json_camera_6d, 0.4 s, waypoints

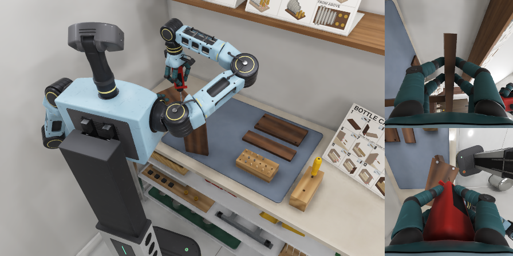R -55 -197 1350, 8 70 71, -61 60 -52, 16, tips 19 -16 129, 19 16 129, -19 18 130, -19 -18 130. L -129 -132 1579, 83 -50 26, -17 -66 -73, 9, tips 19 13 130, 19 -12 130, -19 -12 130, -19 13 130. Base. Camera 1291, -8 -70 -71
{"right": {"position": [-0.055, -0.197, 1.350], "rotation": [0.788, 0.388, -0.479, -0.610, 0.595, -0.522], "gripper": 0.016, "thumb": [0.019, -0.016, 0.129], "index": [0.019, 0.016, 0.129], "middle": [-0.019, 0.018, 0.130], "ring": [-0.019, -0.018, 0.130]}, "left": {"position": [-0.129, -0.132, 1.579], "rotation": [-0.536, -0.560, 0.631, -0.170, -0.661, -0.731], "gripper": 0.009, "thumb": [0.019, 0.013, 0.130], "index": [0.019, -0.012, 0.130], "middle": [-0.019, -0.012, 0.130], "ring": [-0.019, 0.013, 0.130]}, "base": [0.000, 0.000, 0.000]}

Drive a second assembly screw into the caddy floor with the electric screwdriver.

{"right": {"position": [-0.054, -0.193, 1.355], "rotation": [0.778, 0.394, -0.489, -0.622, 0.587, -0.517], "gripper": 0.000, "thumb": [0.017, 0.011, 0.115], "index": [0.022, -0.028, 0.091], "middle": [-0.015, -0.027, 0.095], "ring": [-0.015, 0.027, 0.095]}, "left": {"position": [-0.119, -0.138, 1.584], "rotation": [-0.479, -0.582, 0.657, -0.171, -0.672, -0.721], "gripper": 0.000, "thumb": [0.019, -0.019, 0.109], "index": [0.018, 0.030, 0.098], "middle": [-0.020, 0.031, 0.095], "ring": [-0.020, -0.032, 0.089]}, "base": [0.000, 0.000, 0.000]}
